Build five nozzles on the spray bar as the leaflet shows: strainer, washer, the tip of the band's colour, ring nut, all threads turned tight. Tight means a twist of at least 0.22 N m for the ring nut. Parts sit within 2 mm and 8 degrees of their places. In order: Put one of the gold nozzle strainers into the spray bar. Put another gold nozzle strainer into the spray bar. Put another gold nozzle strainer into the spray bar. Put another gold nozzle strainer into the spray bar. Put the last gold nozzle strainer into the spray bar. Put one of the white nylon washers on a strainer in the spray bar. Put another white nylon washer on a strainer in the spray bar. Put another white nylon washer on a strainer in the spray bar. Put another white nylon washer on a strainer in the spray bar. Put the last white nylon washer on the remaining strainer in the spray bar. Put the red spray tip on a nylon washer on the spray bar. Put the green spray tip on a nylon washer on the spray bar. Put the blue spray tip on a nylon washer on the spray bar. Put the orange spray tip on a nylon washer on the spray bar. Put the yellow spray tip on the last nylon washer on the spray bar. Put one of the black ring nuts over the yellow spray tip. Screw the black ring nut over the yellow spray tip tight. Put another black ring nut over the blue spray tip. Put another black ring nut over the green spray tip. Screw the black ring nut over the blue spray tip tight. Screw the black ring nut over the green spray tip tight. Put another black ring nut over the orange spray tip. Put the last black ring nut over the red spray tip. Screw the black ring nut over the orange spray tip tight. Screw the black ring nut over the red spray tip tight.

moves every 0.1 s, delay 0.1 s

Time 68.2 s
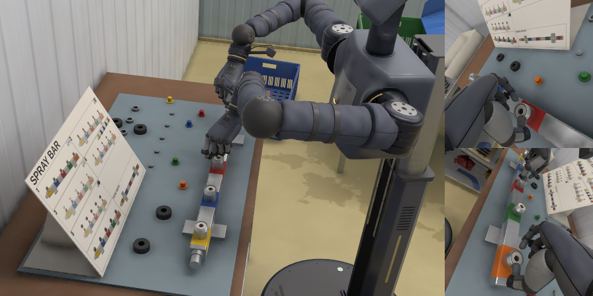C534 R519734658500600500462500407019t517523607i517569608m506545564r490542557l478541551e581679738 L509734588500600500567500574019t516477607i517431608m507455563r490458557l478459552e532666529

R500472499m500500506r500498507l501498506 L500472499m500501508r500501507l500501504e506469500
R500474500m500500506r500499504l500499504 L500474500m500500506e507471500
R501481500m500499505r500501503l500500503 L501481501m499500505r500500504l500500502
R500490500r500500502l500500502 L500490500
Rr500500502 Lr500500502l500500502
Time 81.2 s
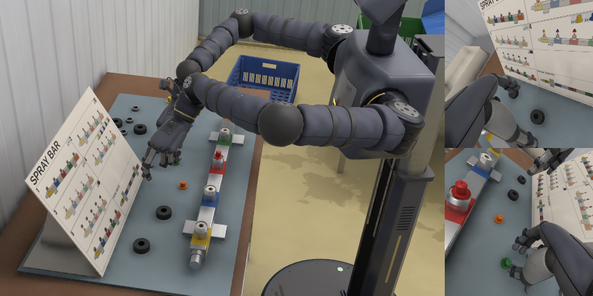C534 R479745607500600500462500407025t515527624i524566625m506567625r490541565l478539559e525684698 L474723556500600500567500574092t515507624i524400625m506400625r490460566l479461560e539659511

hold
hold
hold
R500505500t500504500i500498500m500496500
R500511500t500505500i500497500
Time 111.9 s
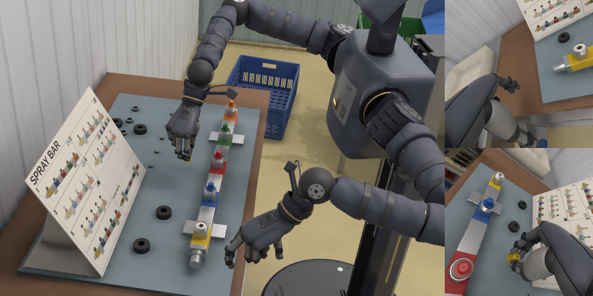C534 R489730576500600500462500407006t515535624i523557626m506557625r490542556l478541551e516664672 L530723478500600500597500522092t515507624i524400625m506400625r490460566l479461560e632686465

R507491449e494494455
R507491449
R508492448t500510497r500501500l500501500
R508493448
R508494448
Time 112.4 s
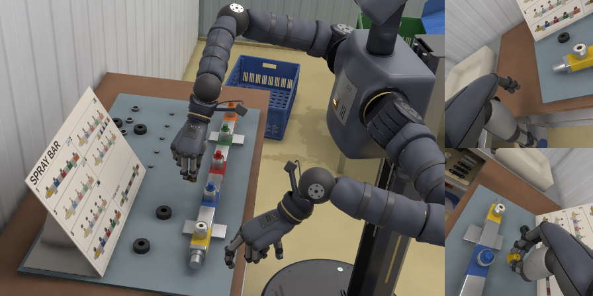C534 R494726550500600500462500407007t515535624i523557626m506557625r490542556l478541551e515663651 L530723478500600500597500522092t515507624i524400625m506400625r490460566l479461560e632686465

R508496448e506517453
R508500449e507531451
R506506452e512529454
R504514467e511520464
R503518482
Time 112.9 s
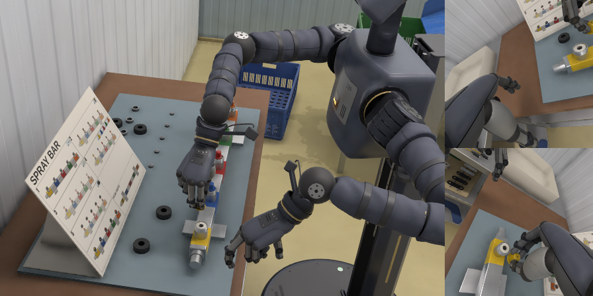C534 R500725522501600500462501407007t515535624i523557625m506557625r490543556l478542551e521673624 L530723478500600500597500522092t515507624i524400625m506400625r490460566l479461560e632686465

R501512494
hold
R499500501
hold
hold
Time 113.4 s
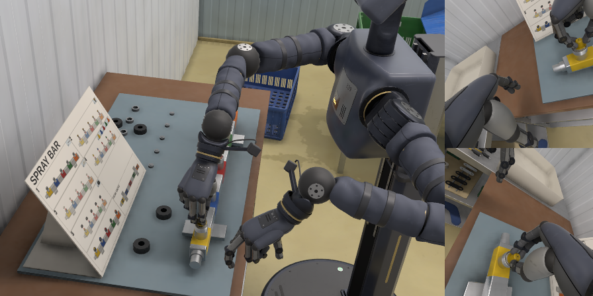C534 R500731517500600500462500407007t515535624i523557625m506557625r490543556l478542551e523678619 L530723478500600500597500522092t515507624i524400625m506400625r490460566l479461560e632686465

hold
hold
R500502500
R500505499e500506499
R501506499e501510500
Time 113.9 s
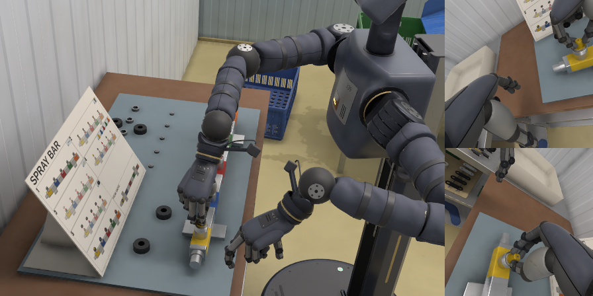C534 R500732517500600500462500407007t515535624i523557625m506557625r490543556l478542551e523679618 L530723478500600500597500522092t515507624i524400625m506400625r490460566l479461560e632686465

R500504500e500509500
R500502501e500506501
Re500504501
hold
hold
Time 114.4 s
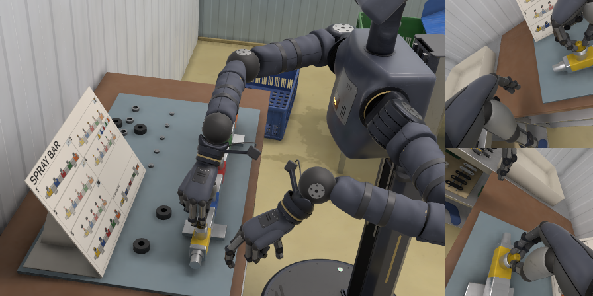C534 R501732517500600500462500407006t514535624i523557625m506556625r490543556l478542551e523681619 L530723478500600500597500522092t515507624i524400625m506400625r490460566l479461560e632686465

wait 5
Rt500505499i500497499m500497499 Lt500491500i500508500m500508500
R500500500t500501500i500499500m500499500 Lt500488500i500512500m500512500
Rt500499500i500502500m500502500 Lt500489500i500511500m500512500
R500499500t500498500i499503500m500503500 L499500501t500489500i500511500m500512500
R500489500t500496500i500504500m500504500 L495500507500496500500t500497500i500501500m500502500
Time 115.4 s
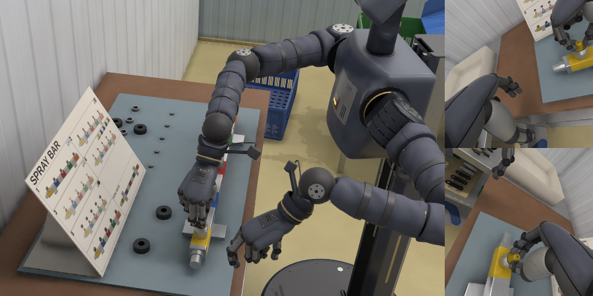C534 R501732517500600500462500407010t514533624i524559626m506558625r490543556l478542551e523681619 L530723478500600500597500522064t515493625i524414626m506414625r490460566l479461560e631686465

R499479504t500493500i500509500m500509500r500499502l500499501 L491500514500492500500t500492500i500503500m500503500r500500498l500500498
R494480520i500507500r500498504l501497503 L485500522500489500500t500497500i500504500m500503500r500501500l500499500
R488486537t501497500r500499503l500499503e486490537 L481501528500486500500t500497500i500504500r500500501l500500501
R483493548i500501500r500499506l501499505 L477502532500486500500t500499500i500501500m500502500r500500501l500500501
R482497552l501499504 L476503533500486500500t500493499i500502499m500503499r500499499l500500499
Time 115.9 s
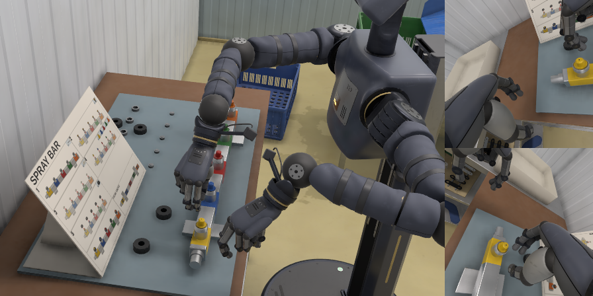C534 R497724527500600500462500407025t515527624i523567626m506567625r490541560l478540554e519677627 L522723488500600500591500541054t515488625i524418626m506419625r490460566l479461560e620680463

R484499551r500499505l501499504 L477506533500486500500t500499500i500501500m500501500r500500499l501500500
R485499550r500500502e494500547 L478508532500486500500r500500501e445475511
R484499550r500500502e497499544 L478509531500486500500r500500501l500500501
R484499551l500500501e500500543 L478509531500486500500
R484500551 L478512532500486500500t500501500
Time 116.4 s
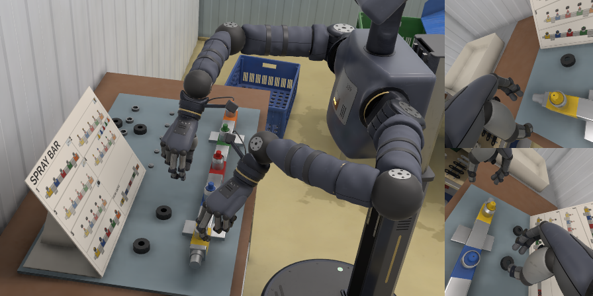C534 R485723558500600500462500407025t515527624i523567626m506567625r490540566l479539559e514677658 L507728507500600500576500565052t515486625i523419626m506420625r490460566l479461560e585665468

R484500550 L478512531500486500500
R484498550 L478512531500486500500
R484499550 L478513530500486500500
R484499550e510501535 L478513530500486500500e458501535
R484499550e512499533 L478513531500486501500e462503536
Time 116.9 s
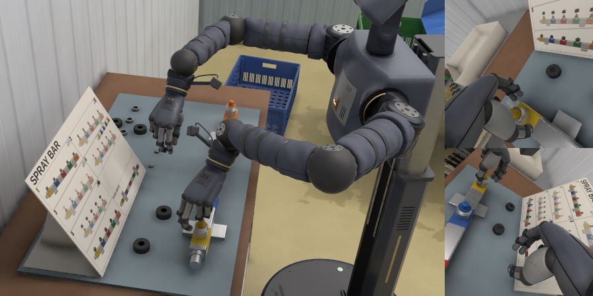C534 R475723586500600500462500407025t515527624i523567626m506567625r490540566l479539560e517680680 L494735524501600500556500583052t515487625i523419626m506420625r490460566l478461560e557664485

R485499550 L478513531500486501500e465507538
R485499548 L479513530500486500500e468510540
R487500539 L479513530500487500500e472511540
R491500528 L479514530500487500500
R496500514 L480514528500486500500
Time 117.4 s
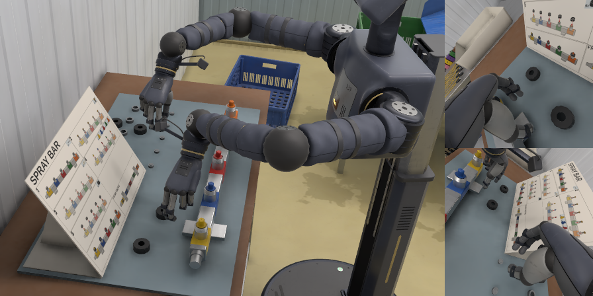C534 R467723609500600500462500407025t515527624i523567626m506567625r490540566l479539560e523681694 L481743540501600500532500595052t515487625i523419626m506420625r490460566l478461560e539670506

L482515525500486501500
L487515518500488501500
R500499499 L493513510500491500500
L497507504500495500500
hold
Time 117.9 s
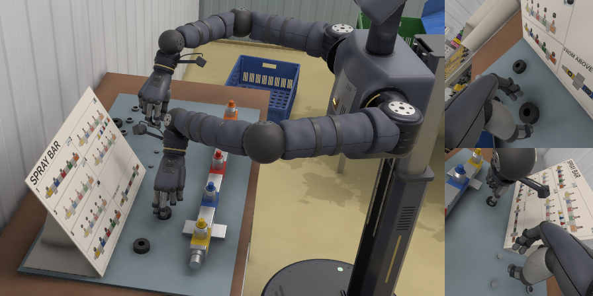C534 R466723609500600500462500407025t515527624i523567626m506567625r490540566l479539560e523681694 L475750549501600500513500599052t515487625i523419626m506420625r490460566l478461560e533677520

hold
L501505500t500496500i500504500m500504500
L500510500t500495500i500505500m500505500
L500511500t500495500i500505500m500505500
L500508500t500496500i500506500m500505500
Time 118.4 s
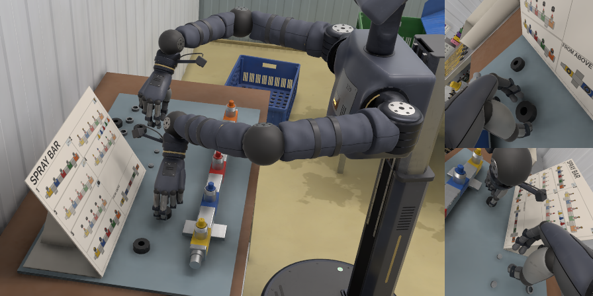C534 R467723609500600500462500407025t515527624i523567626m506567625r490540566l479539560e523681694 L475753549501600500512500599044t515483625i523424626m506424625r490460566l478461560e533679521

L500505500t500496500i500506500m500505500
Lt500496500i500506500m500505500
Lt500501500i500501500m500505500
Lt500495499i500503499m500502499
Lt501486497i499507498m500504498r500500497l501500498
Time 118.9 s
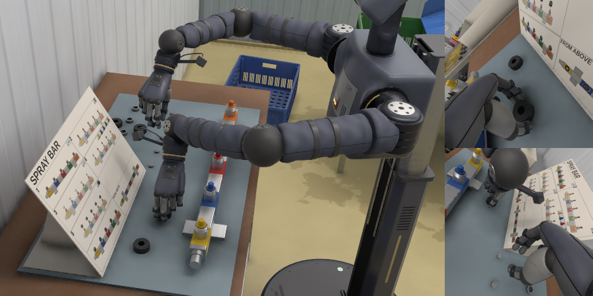C534 R467723609500600500462500407025t515527624i523567626m506567625r490540566l479539560e523681694 L475754549500600500513500599038t515482625i524429626m506430626r490460566l478461560e533680521

Lt501477495i499510498m500507497l501500497
Lt502477495i499511498m500509497r500500497
Li499512497m500510497r500500497l501500497
L500498499r500500497
L502490496501497500500r500500497l500500498e500492496
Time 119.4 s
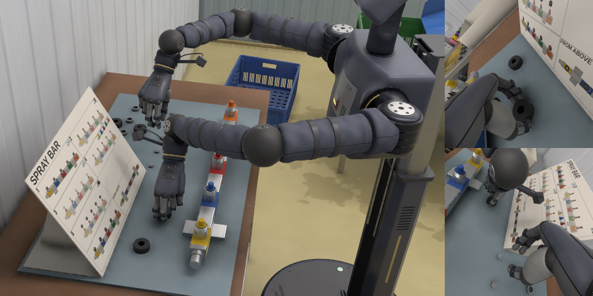C534 R467723609500600500462500407025t515527624i523567626m506567625r490540566l479539560e523681694 L475754549500600500513500599035t515479624i524430625m506430625r490460562l479461556e533680521

L506480492501493500500r500500497l500500498e503486491
L513472483500491501500e506484481
L519468474499490500500t502478494r500499497l500499498e510481473
L522465470500490500500e513477470
L523466469500490500500e516469472
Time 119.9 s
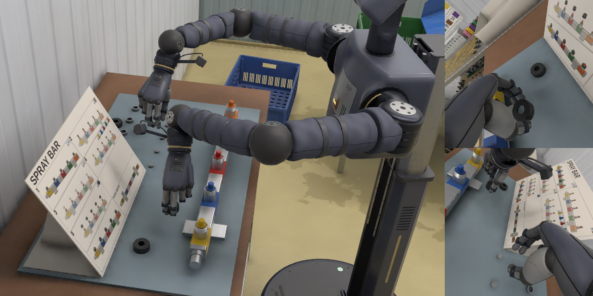C534 R467723609500600500462500407025t515527624i523567626m506567625r490540566l479539560e523681694 L483739539499600500496500600034t515479624i524430625m506430625r490459558l479460553e537670510

L523467468500490499500r499499499l500499499e518461477
L524468468500489499500e520468476
L526474466500489499500e523475474
L525483465500490499500r500499499l500499499e523479476
L519498473500491499500e516491482
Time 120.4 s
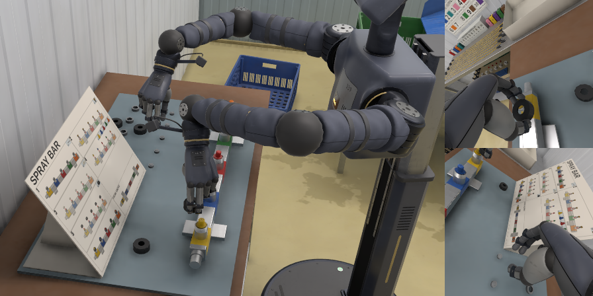C534 R467723609500600500462500407025t515527624i523567626m506567625r490540566l479539560e523681694 L496725523499600500478500598034t515479624i524430625m506430625r490458557l478459552e547656499

L511510484500492500500
L505510493
L501504498499499499500
hold
hold
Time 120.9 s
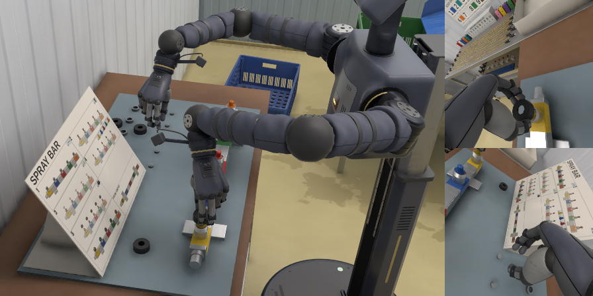C534 R466723609500600500462500407025t515527624i523567626m506567625r490540566l479539560e523681694 L501727516500600500470500595034t515479624i524430625m506430625r490458556l478458551e552655494

L500504501
L500509501
L500510501
L500509501
L501507500
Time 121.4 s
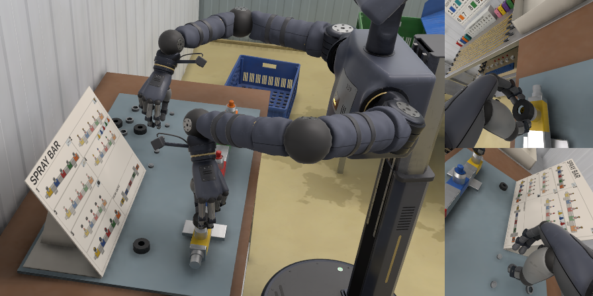C534 R466723609500600500462500407025t515527624i523567626m506567625r490540566l479539560e523681694 L501731517500600500470500595034t515479624i524430625m506430625r490458556l478458551e551657494

L501506500
L500505500
L499505500
hold
hold
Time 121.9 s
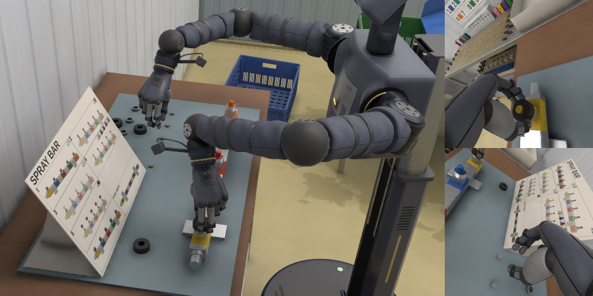C534 R467723609500600500462500407025t515527624i523567626m506567625r490540566l479539560e523681694 L500734517500600500470500595034t516479624i524430625m506430625r490458556l478458551e550658494

L501501500
hold
L500501500501501500500
L500500500501510500500
L500500500500523500500
L500500500500536500500e516493484
L500500500501546500500e523490479
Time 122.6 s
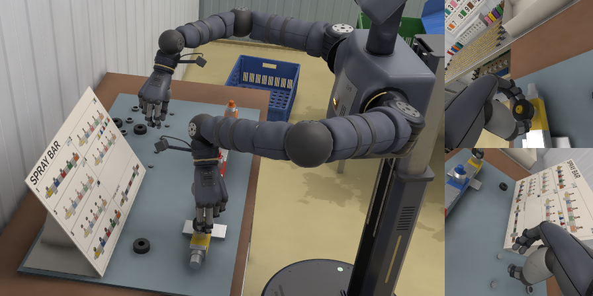C534 R467723609500600500462500407025t515527624i523567626m506567625r490540566l479539560e523681694 L500734517500600500494500600034t516479624i524430625m506430625r490458556l478458551e554657490

L500501500501551500500e530501470
L500501500500551501500
R500500500 L500501500500551501500
L500501501500552500500e543520466
L500500501500551499500
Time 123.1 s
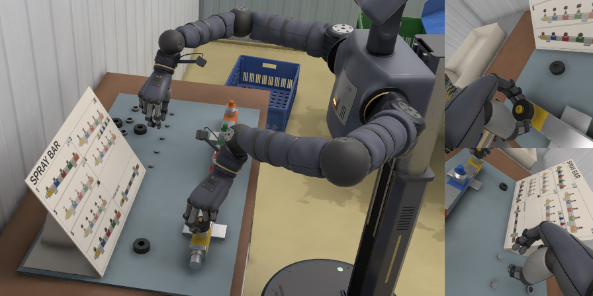C534 R467723609500600500462500407025t515527624i523567626m506567625r490540566l479539560e523681694 L500734517500600500579500562034t516479624i524430625m506430625r490458556l478458551e574661474

L500501500501550500500
L500501500501545500500
L501500501500539500500
L500501501500536499500
L500501500501534499500
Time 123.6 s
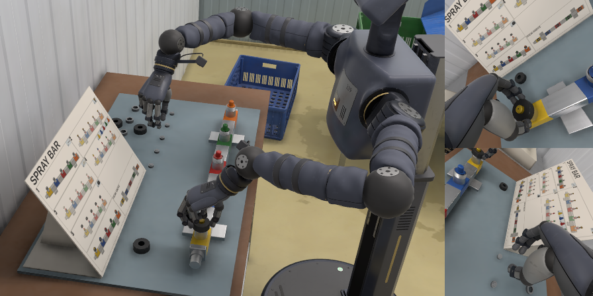C534 R467723609500600500462500407025t515527624i523567626m506567625r490540566l479539560e523681694 L500734517500600499599500488034t516479624i524430625m506430625r490458556l478458551e587666467

L500500500501533500500
L500500500500534500500
L500500501500536500500e491517501
L500500501500538500500e488525502
L501501500500540500500
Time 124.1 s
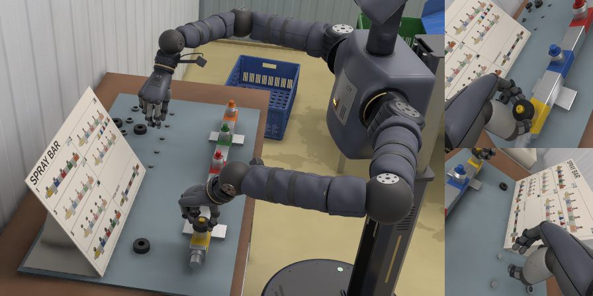C534 R467723609500600500462500407025t515527624i523567626m506567625r490540566l479539560e523681694 L500734517501600500572499430034t516479624i524430625m506430625r490458556l478458551e587671467

L501501500500546500500
L501500501500550500500
L501500501500552500500
L501500500499552500500
L501500500499552500500e462500530
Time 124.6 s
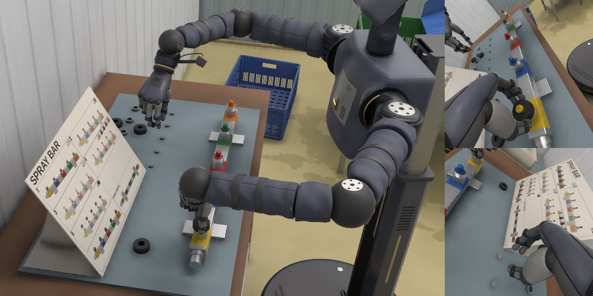C534 R466723609500600500462500407025t515527624i523567626m506567625r490540566l479539560e523681694 L500734517500600501482501402034t516479624i524430625m506430625r490458556l478458551e566679477

L501501500499552500500e465495531
L501500500499552500500
L501500500499552500500e473495529
L501500500499552500500e478488526
L501500500499548500500t499478495i498512497r500499500e485486520
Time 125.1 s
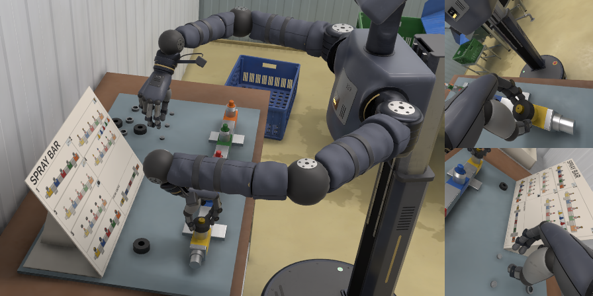C534 R466723609500600500462500407025t515527624i523567626m506567625r490540566l479539560e523681694 L501734517500600501413500452034t517479624i524430625m506430625r490458556l478458551e551677489

L501500500499540501500e491485513
L500500499499531501500e495485509
L500500499499520501500
L500500500499511500500
L500500500500505500500
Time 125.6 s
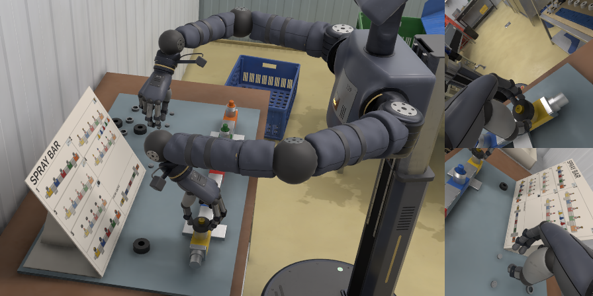C534 R467723609500600500462500407025t515527624i523567626m506567625r490540566l479539560e523681694 L501734517500600500401500517034t516480624i524430625m506430625r490457556l478458551e546671496

hold
hold
L500500500500499500500t500486498i499507499m500505499
L500500499500498500500t500498500i500501500m500501500
L500500499500498501500t500501500i500499500m500499500
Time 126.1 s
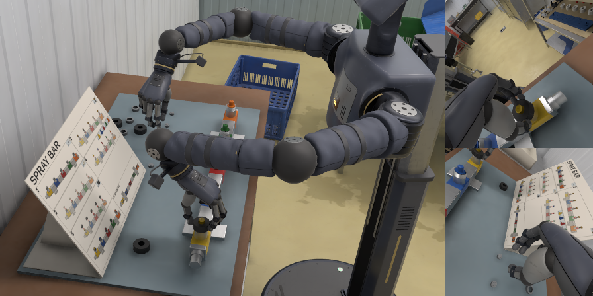C534 R467723609500600500462500407025t515527624i523567626m506567625r490540566l479539560e523681694 L501734517500600500402500520035t516480625i524429625m506430625r490457556l478458551e546671496

L500500499500497501500t500502500i500498500m500498500
L500500499500488500500t500503500i500497500m500497500e499499500
L500501500500477500500
L500500500500465500500
L501500500500455500500t500499500i500499500m500498500r500501502l500501501e511504485
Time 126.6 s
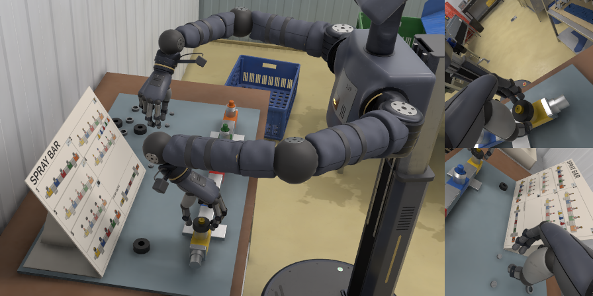C534 R467723609500600500462500407025t515527624i523567626m506567625r490540566l479539560e523681694 L501734517500600500400500501042t516483625i524426625m506427625r490457556l478458551e547671495

L501500500500451500500r500500504l501502505
L501499500500450500500i500499500r500501504l500501503
L501499500500450500500r500503504l501501505e528500471
L500500500500450500500r500502504l501501504
L500500501500450501500r500501505
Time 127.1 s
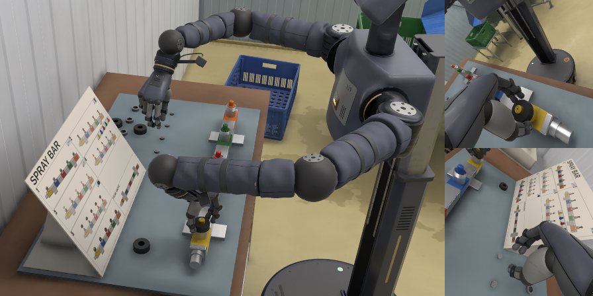C534 R467723609500600500462500407025t515527624i523567626m506567625r490540566l479539560e523681694 L501734517500600499438500421043t516483625i524425625m506425625r490459561l478460555e557673484

L500499501501450501500l500500502e539497471
L500499500501450501500
L501500500500450501500r500500501l500500501
L501499501500453501500e535493483
L500499501500457501500e526486490
